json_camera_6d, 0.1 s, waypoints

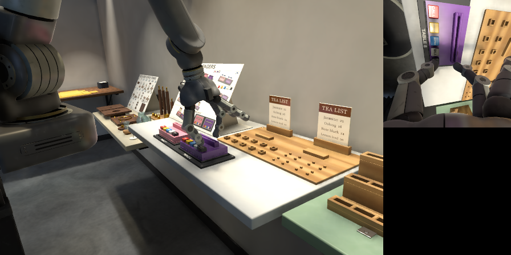R 51 20 798, 24 90 37, 84 -38 38, 35, tips 0 -34 179, 30 125 157, 0 25 178, -30 125 157. Base. Camera 327, -7 -96 -29
{"arm": {"position": [0.051, 0.020, 0.798], "rotation": [-0.484, -0.218, 0.847, 0.841, -0.384, 0.382], "gripper": 0.035, "thumb": [0.000, -0.034, 0.179], "index": [0.030, 0.125, 0.157], "middle": [0.000, 0.025, 0.178], "ring": [-0.030, 0.125, 0.157]}, "base": [0.000, 0.000, 0.000]}

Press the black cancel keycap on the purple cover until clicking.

{"arm": {"position": [0.051, 0.017, 0.797], "rotation": [-0.485, -0.218, 0.847, 0.838, -0.392, 0.378], "gripper": 0.034, "thumb": [0.000, -0.030, 0.177], "index": [0.030, 0.125, 0.157], "middle": [0.000, 0.026, 0.178], "ring": [-0.030, 0.125, 0.157]}, "base": [0.000, 0.000, -0.001]}
